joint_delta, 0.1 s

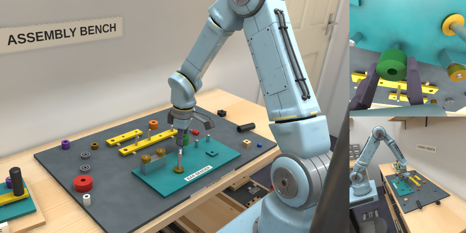R joints 15 30 12 123 -20 33 -33, 476 -44 84, 0 1 -100, -49 87 0, 41. Torso joints 497. Base. Camera -161 614 622, 64 -63 -44, -68 -73 5

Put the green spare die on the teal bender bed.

R498510494507499480508489 B500500500
